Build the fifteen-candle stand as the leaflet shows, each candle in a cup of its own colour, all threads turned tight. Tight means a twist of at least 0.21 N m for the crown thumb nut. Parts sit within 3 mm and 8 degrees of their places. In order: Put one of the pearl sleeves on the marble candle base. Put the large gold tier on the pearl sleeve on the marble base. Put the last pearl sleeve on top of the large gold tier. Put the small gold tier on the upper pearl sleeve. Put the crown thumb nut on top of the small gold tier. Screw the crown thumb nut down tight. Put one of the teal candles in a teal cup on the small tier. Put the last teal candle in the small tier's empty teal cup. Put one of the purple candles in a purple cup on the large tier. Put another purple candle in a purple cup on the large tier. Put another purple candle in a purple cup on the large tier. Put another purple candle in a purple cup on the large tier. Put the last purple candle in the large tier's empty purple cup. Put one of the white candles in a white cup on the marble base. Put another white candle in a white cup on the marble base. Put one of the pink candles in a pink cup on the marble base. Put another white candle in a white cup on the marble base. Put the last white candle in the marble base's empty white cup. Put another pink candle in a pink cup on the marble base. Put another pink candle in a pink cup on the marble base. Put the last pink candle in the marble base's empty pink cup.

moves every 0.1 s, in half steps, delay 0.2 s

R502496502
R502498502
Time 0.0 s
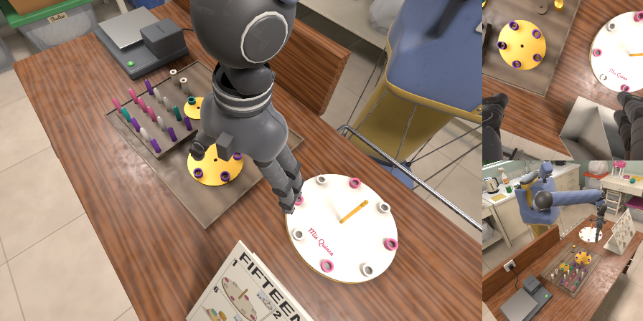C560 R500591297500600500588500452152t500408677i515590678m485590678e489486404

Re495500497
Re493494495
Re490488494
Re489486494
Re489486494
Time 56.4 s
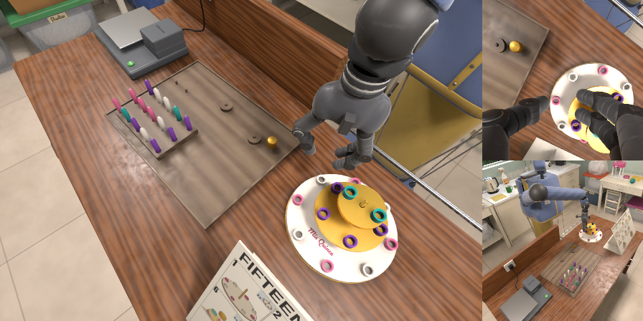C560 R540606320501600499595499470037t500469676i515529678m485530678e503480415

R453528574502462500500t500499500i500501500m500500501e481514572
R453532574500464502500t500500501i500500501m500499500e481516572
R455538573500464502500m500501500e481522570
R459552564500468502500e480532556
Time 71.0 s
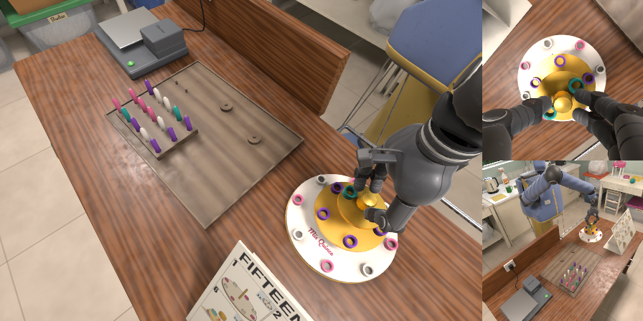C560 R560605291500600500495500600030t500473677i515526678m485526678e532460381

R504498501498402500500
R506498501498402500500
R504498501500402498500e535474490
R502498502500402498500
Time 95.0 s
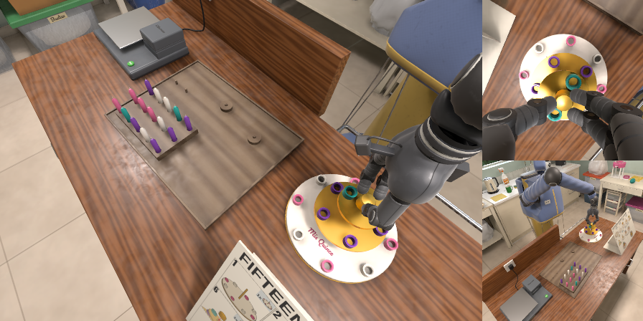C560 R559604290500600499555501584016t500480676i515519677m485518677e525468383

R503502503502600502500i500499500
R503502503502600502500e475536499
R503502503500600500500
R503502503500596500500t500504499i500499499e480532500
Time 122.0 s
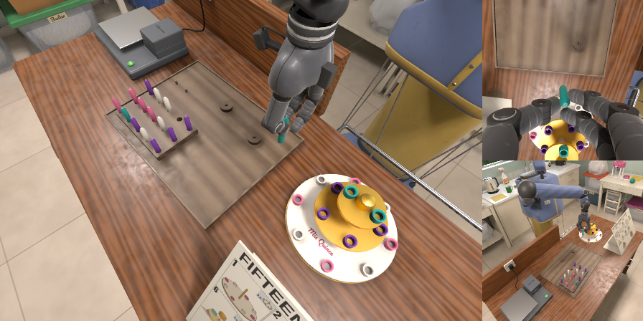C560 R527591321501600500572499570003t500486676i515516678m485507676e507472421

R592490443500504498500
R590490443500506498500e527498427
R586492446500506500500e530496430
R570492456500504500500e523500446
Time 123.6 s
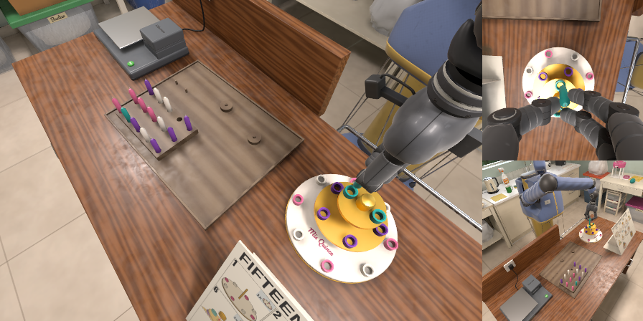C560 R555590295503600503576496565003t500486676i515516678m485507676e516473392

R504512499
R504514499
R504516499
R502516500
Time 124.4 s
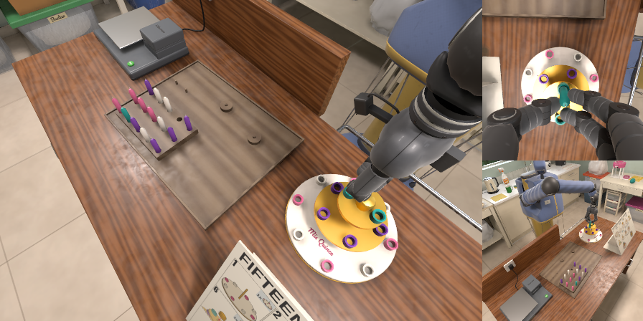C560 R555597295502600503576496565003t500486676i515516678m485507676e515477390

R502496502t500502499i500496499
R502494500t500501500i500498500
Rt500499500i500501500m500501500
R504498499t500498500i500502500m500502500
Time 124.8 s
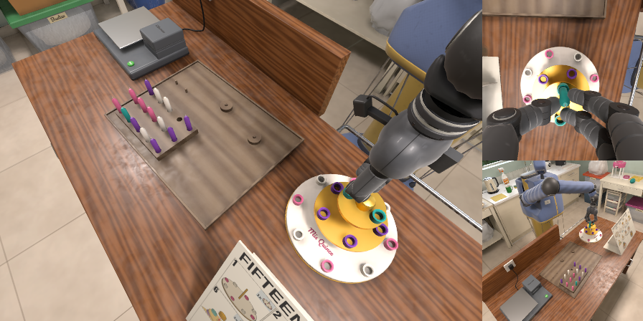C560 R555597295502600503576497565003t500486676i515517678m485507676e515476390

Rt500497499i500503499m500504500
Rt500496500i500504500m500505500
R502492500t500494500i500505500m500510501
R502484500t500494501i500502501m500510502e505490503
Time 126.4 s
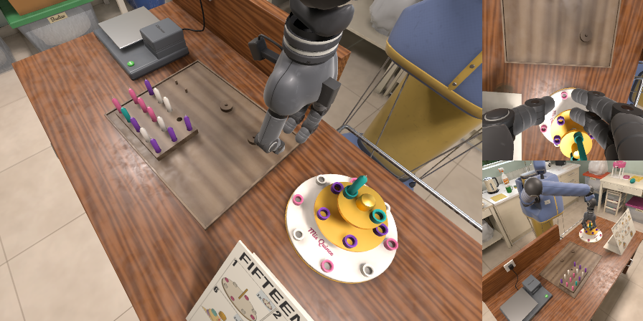C560 R515589316503600502573497568022t500477676i515522678m485522678e507472420

R410526548e481520543
R410526547500498502500e484518538
R410524547498498502500e483520536
R410526547498496502500
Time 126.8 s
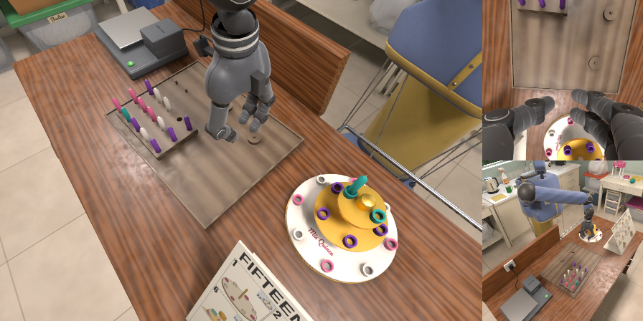C560 R494595327502600502572497570022t500477676i515522678m485522678e502476430

R410526547
R408528547501496504500
R408526547
R410524547498498502500e488522521
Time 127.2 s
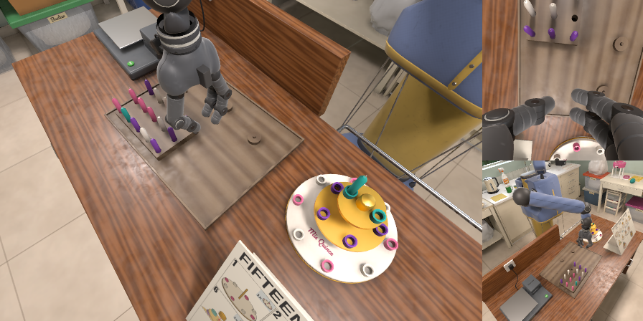C560 R474602337502600501570498572022t500477676i515522678m485522678e499481438

R410524548498498502500
R410524548498496502500e480542521
R409526545e474556520
R410528547500498502500e478550513
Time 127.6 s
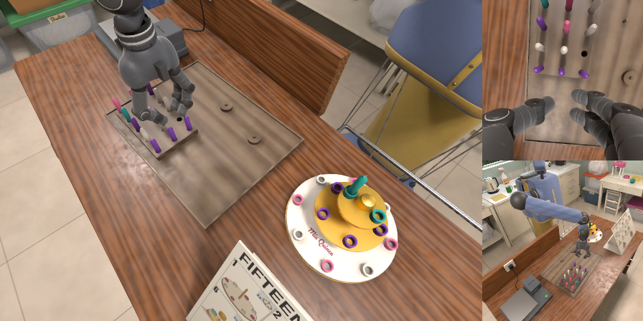C560 R453608348501600500568499573022t500477676i515522678m485522678e496487443

R410526547501496504500e486536501
R410524547e489530496
R411524544498496502500e483544498
R417522541e481554498
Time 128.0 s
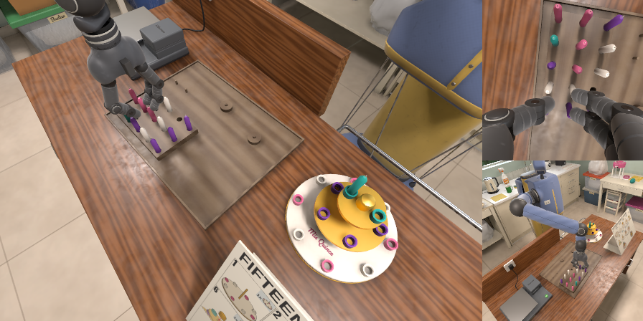C560 R433614359501600501566499575022t500477676i515522678m485522678e493495445

R432520535e487544495
R454512524501498504500e492528490
R481502508
R498496500
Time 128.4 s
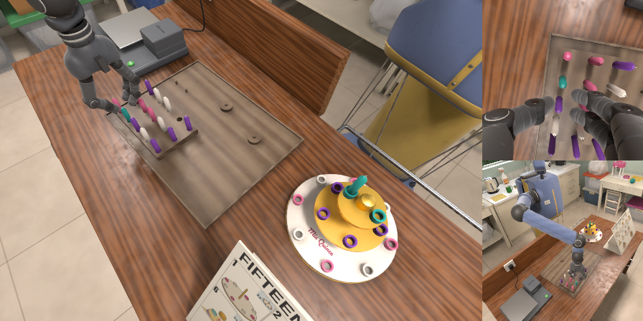C560 R417619367501600500565499576022t500477676i515522678m485522678e490502445

hold
hold
R502520502
R502540502t500504500i500495500m500496500
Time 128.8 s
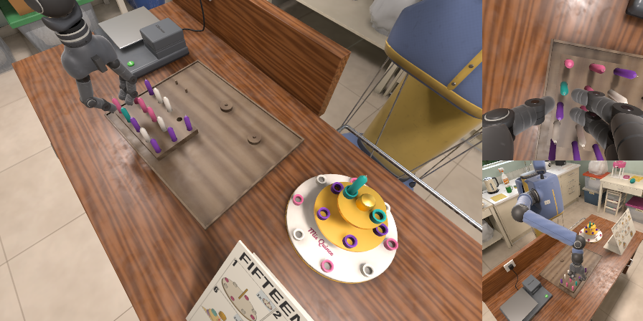C560 R417619367500600500565500576022t500477676i515522678m485522678e490502445

R504546501i500494500m500495500
R504534499t500504500i500494499m500495500
R504516499t500504500i500494499m500495500
R504502499t500504500i500494500m500495500
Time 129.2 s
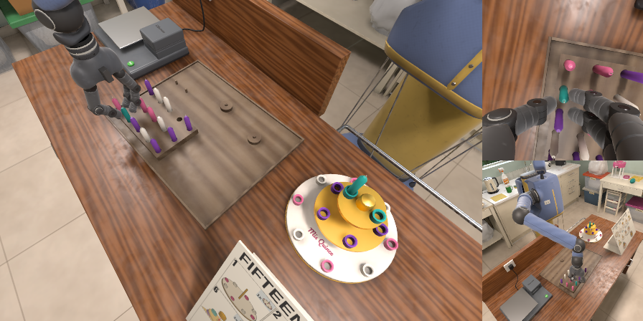C560 R417628367500600500565500576014t500481676i515517678m485517678e488507444

Rt500504500m500495500
Rt500499500i500501500m500495500
Rm500495500
Rt500501500i500497499m500499500
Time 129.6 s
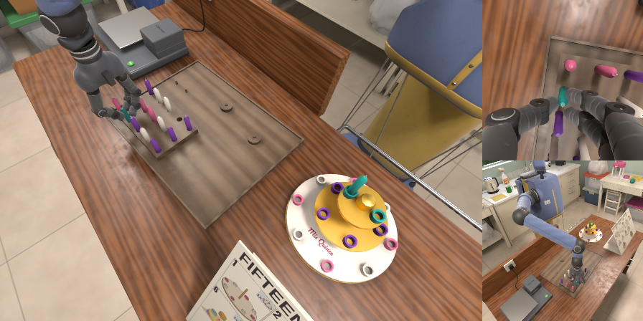C560 R417629367500600500565500576008t500483677i515514679m485512678e488508445

Rt500505499i500494499m500499499
R502494500t500508498i500492498m500497498
R502476500
R504456499
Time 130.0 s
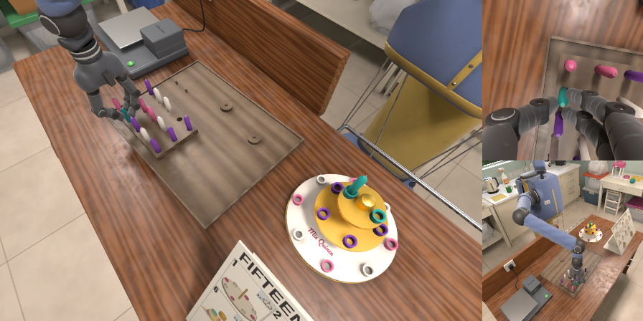C560 R417629367500600500565500576005t500484677i515514679m485509677e488508445

R508436498i500492497
R511422495
R526412486
R543408474e517452492
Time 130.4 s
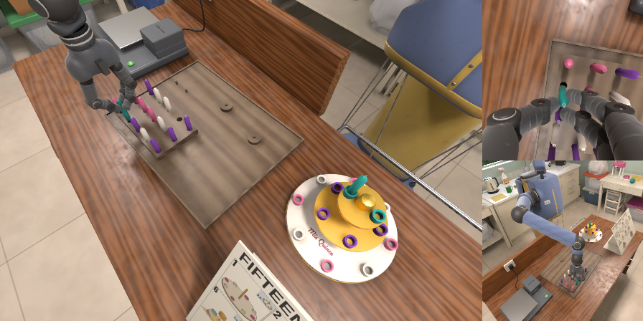C560 R418617367500600500565500576003t500485677i515514679m485507676e490501446

R564416465502502498500e519452492
R576428457
R586448452
R591460447
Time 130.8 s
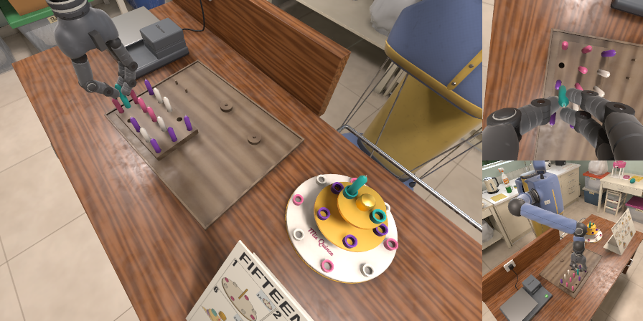C560 R430600360500600500565500576003t500485677i515514679m485507676e494490447

R595470446500502498500
R597476446e506484482
R599482445502502498500e514470470
R601486445e518464463
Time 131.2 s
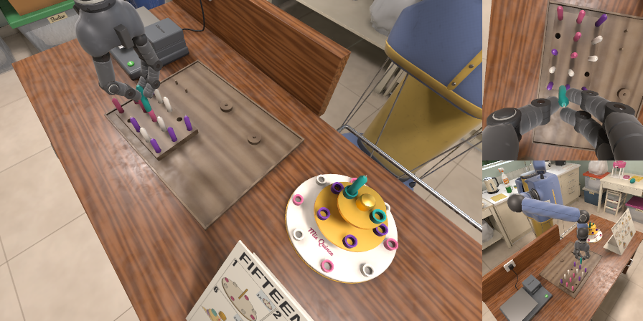C560 R449593348500600500566500575003t500485677i515514679m485507676e497485446

R599488445e515476466
R599488445500502498500e508490470
R599488445e504496464
R597488446500502498500e505496460
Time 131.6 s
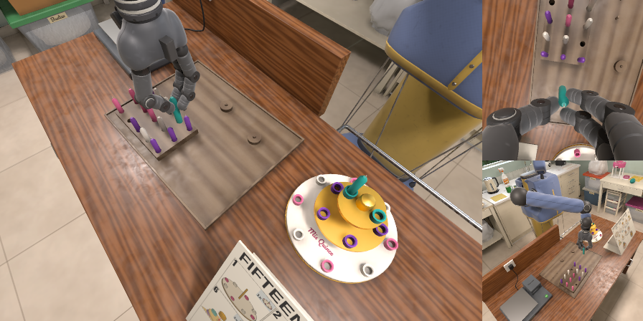C560 R471591336500600501567500574003t500485677i515514679m485507676e500478438

R598488444e507496456
R598488444e508496453
R598488444500502498500e514490450
R599488445e529470445
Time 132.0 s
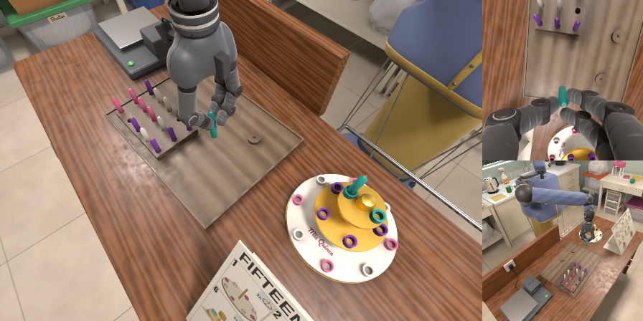C560 R491589324500600501567499574003t500485677i515514679m485507676e502476429

R597486446e530468442
R599486445502502498500e522484442
R599488445e518496441
R597490446e520498442
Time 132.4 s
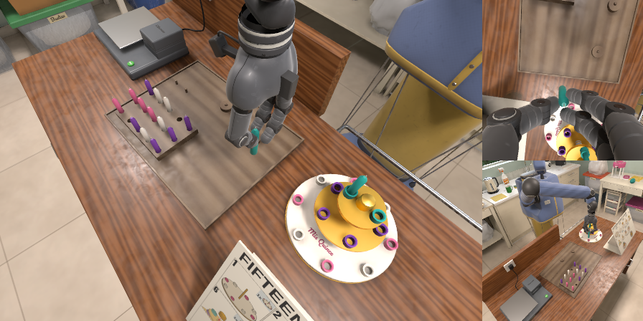C560 R512586312501600501569499573003t500485677i515514679m485507676e509470417

R597488446
R599488445500502500500
R599488445
R599492445e527500435
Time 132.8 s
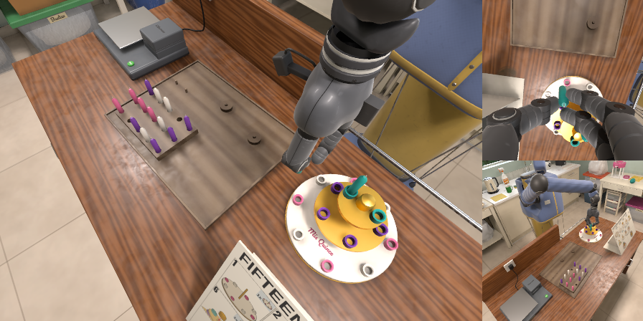C560 R533584300501600502569498572003t500485677i515514679m485507676e514468403

R597494446500502498500e530502434
R596496444e532506431
R595504446e534510429
R589510450e532514431
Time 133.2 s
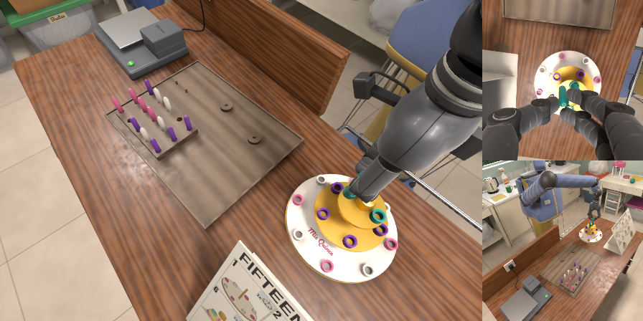C560 R554583288501600502570498571003t500485677i515514679m485507676e522468388

R568520463e519520449
R542524478e507522468
R517514492e499516486
R506504499e497508495
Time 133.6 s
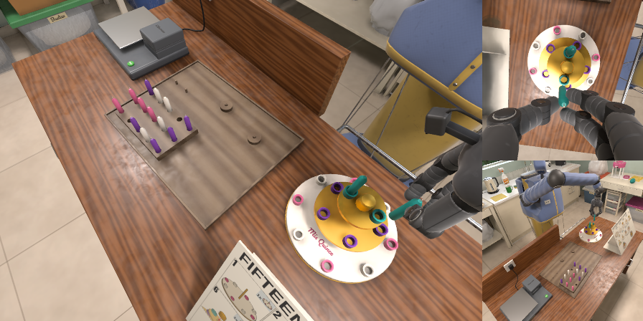C560 R568587280501600502570498571003t500485677i515514679m485507676e527470376

hold
hold
hold
hold
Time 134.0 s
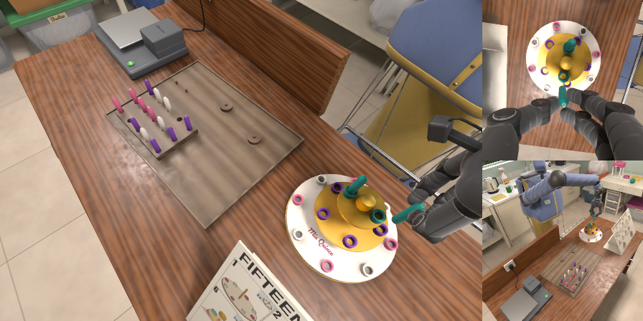C560 R569588279502600501570498571003t500485677i515514679m485507676e527471376

R490504512502502500500
R479510525502502502500
R484512522t500504498i500491496
R496512509
R502512500
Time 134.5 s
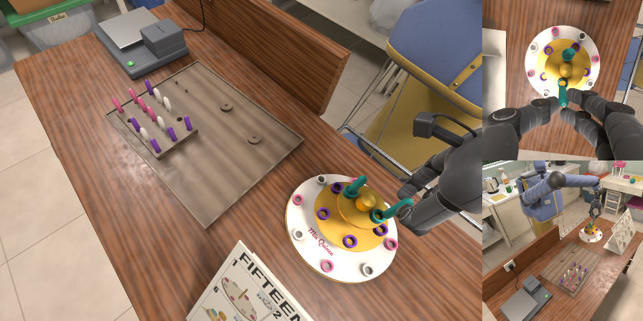C560 R565590283501600502571497571003t500485677i515514679m485507676e525472378

R503514497
R504514499
R502514500
R502516500
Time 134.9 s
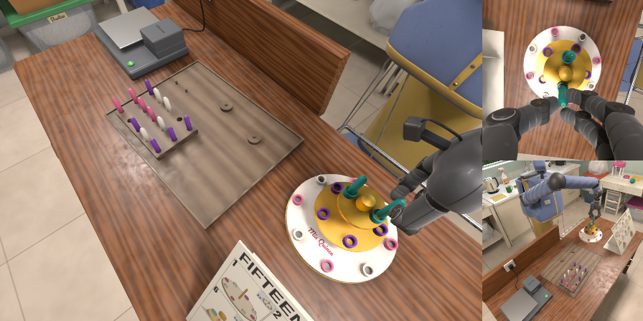C560 R565594283501600503571497571003t500484676i515513678m485507676e524474378

R502516500
R502510500
hold
hold
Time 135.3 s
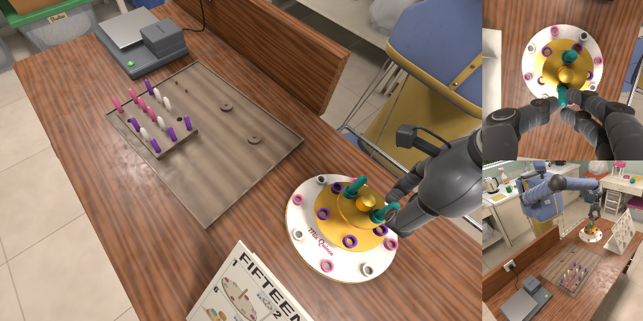C560 R565597283501600503571497571003t500484676i515513678m485507676e523476377

Rt500504499i500494498
R504496499t500501500i500498500
Rt500499500i500501500m500501500
Rt500498500i500502500m500503500
Rt500497499i500503499m500504500
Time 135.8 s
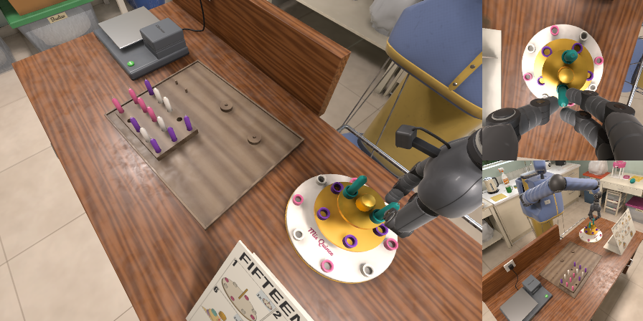C560 R565597283501600502571497571005t500483677i515514679m485507676e523476377

Rt500496499i500504499m500505500
R502492500t500494500i500507500m500511501
R502484500t500496500m500511501
R498468502i500503500m500508501
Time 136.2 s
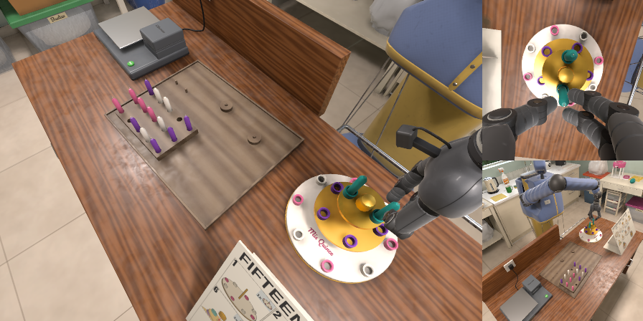C560 R565596283501600503571497571015t500479676i515519678m485513677e523476377

R490452508m500504501e509470521
R467446526500498500500
R442452545
R423474558500498500500
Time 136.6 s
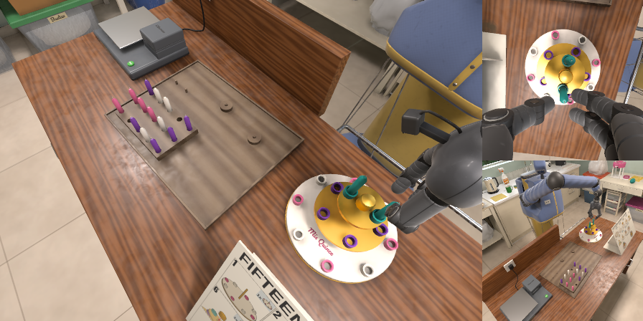C560 R562588286501600502570498571022t500477676i515522678m485521678e524470383

R418496563
R418510563500496500500e463504572
R419518561
R421522560500498502500
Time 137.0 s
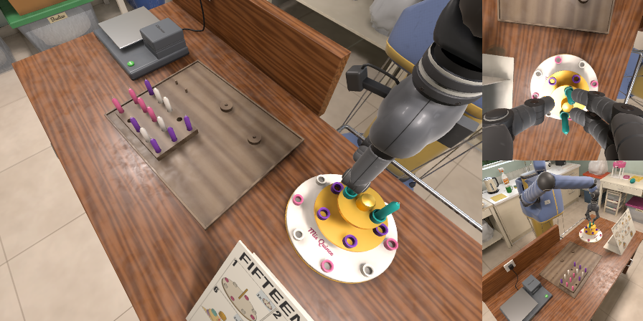C560 R544586299501600502569498572022t500477676i515522678m485521678e516468400

R419528559500498502500
R419528559e469518562
R419530561500498502500e473518561
R421528560500496502500e473520561
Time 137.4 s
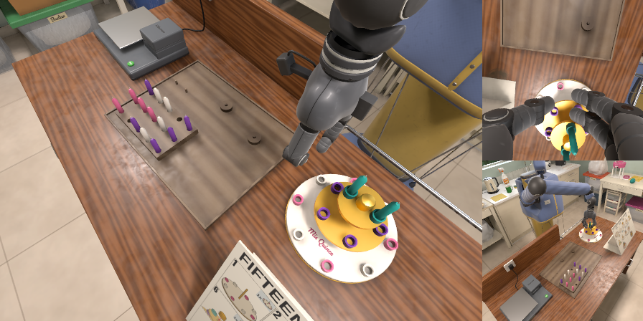C560 R525592313501600502568498573022t500477676i515522678m485521678e508472414

R421528560e473522561
R421528558e476522560
R421530558498498502500e478524560
R421528560e480524560
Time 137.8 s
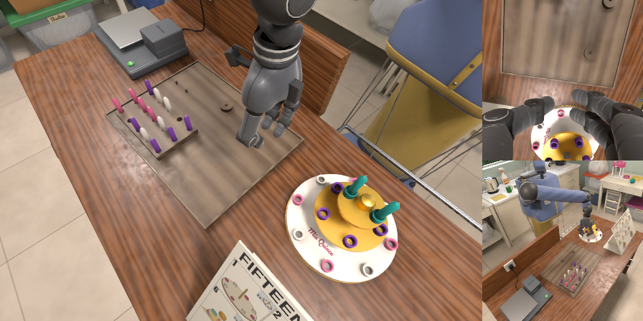C560 R507599326501600501567498575022t500477676i515522678m485521678e503476428

R419528561500498502500e481524555
R419530559500498500500e483526551
R421530558500498500500
R423530558498498502500
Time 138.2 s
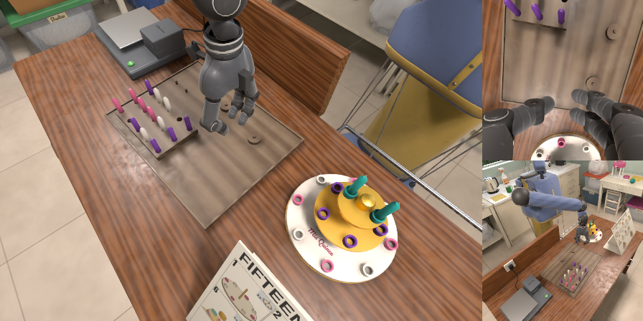C560 R489606339501600501565499576022t500477676i515522678m485521678e499481441

R421532560498498502500
R425532558500496502500e481544545
R428534553e478556542
R447532538
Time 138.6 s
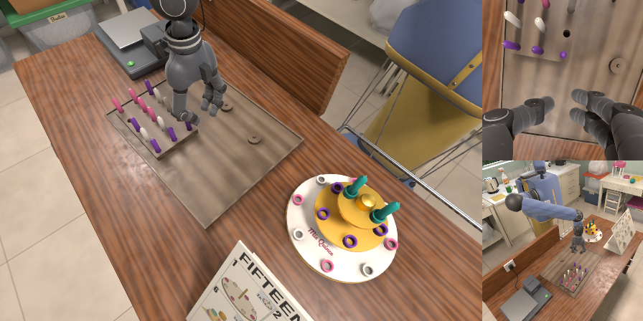C560 R471613353501600500563499577022t500477676i515522678m485521678e495488452

R468526523
R488512511
hold
R504496499498500502500
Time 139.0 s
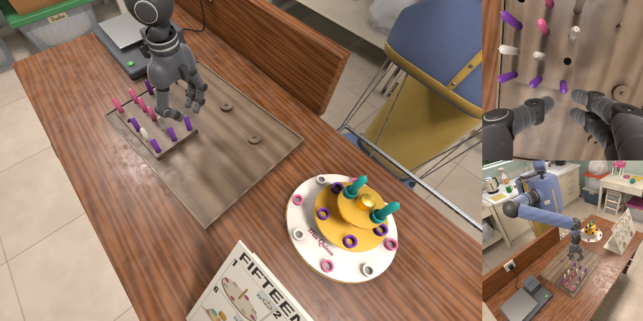C560 R463619359501600500563499577022t500477676i515522678m485521678e493494456

hold
hold
R500518498
R500540498t500503501i500495500m500496500
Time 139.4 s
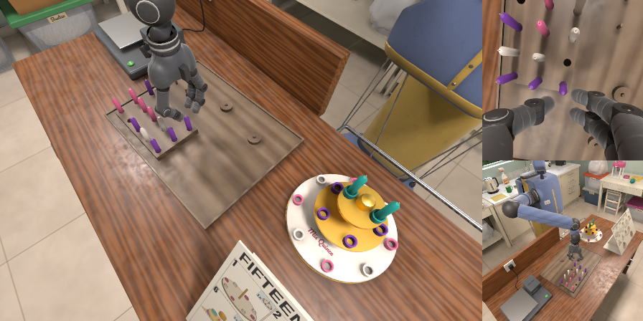C560 R463619359500600500563500577022t500477676i515522678m485521678e493494457

R500546500t500504501m500495500
R502536500t500504500i500495500m500495500
R502518500t500506500i500494500m500495500
Rt500506500i500495500m500495500
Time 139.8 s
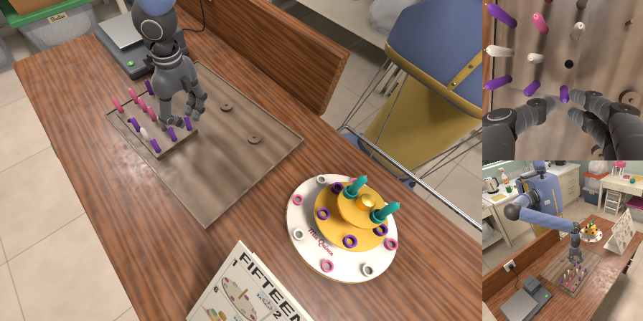C560 R462628359500600500563500577015t500480677i515517678m485517678e491499455

Rt500505500i500494500m500495500
Rt500500499i500499500m500495500
Rt500499499i500499499m500495500
Rt500502499i500497499m500498500
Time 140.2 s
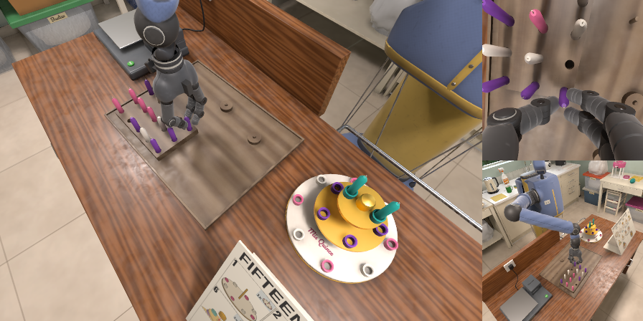C560 R462629359500600500563500577007t500484677i515514679m485512678e491500455

Rt500506499i500495498m500499499
R504492499t500509498i500493498m500498498
R504476499t500507498
R504458499i500492497
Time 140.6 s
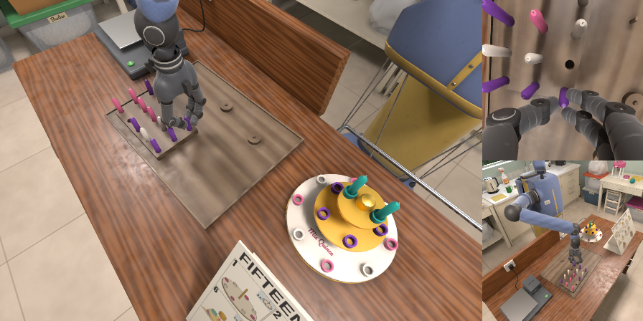C560 R462629359500600500563500577003t500485677i515514679m485508677e491500456

R504442499i500491497m500499500e511470502
R509430496500498500500
R526418488502494500500
R543414480502490500500
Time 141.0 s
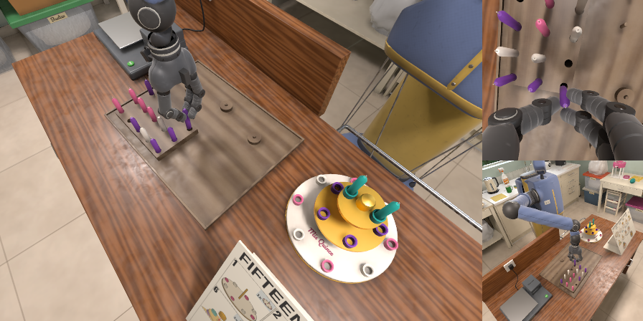C560 R463618358500600499563501578002t500486677i515515679m485507676e494493457

R564428467502488500500
R581448460502484500500e514464472
R591470455502482500500e511472465
R596480452502480500500e508480461
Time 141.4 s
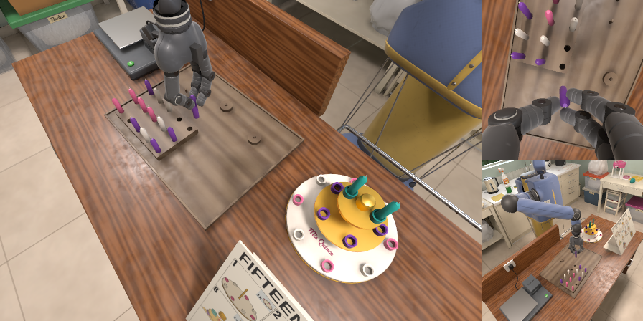C560 R476603352499600500555500583002t500486677i515515679m485507676e497484454

R598488454502480500500e505486458
R598488454500480498500e507486456
R596486454500480498500
R596486454502480498500
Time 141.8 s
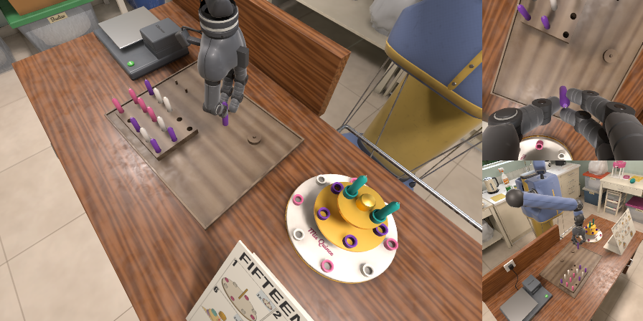C560 R496600342499600501542500591002t500486677i515515679m485507676e500479445

R598486452502480498500
R598486452500480500500e514486444
R596486454500480500500e516484443
R596486454500482498500e517486439
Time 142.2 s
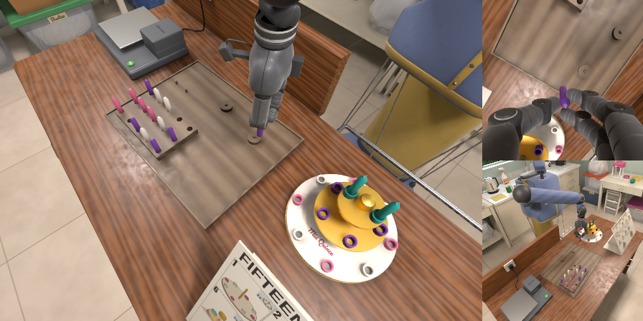C560 R517598332499600501528499596002t500486677i515515679m485507676e503475432

R596488454502482498500e519488436
R596488454502480498500e522490434
R596488454500480498500e524490433
R598486452500480498500e526490433
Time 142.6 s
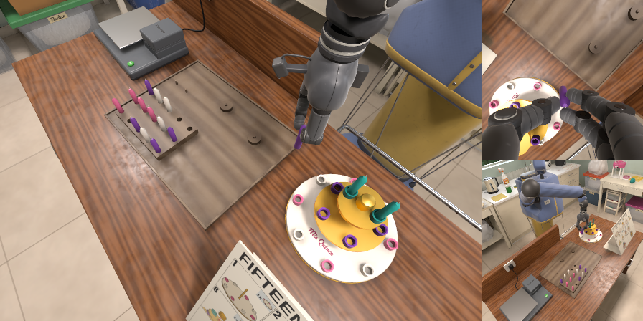C560 R537595322499600502514498599002t500486677i515515679m485507676e508471417

R598488452500480498500e530490430
R596488452500480500500
R596490454500480500500
R596498454502482498500
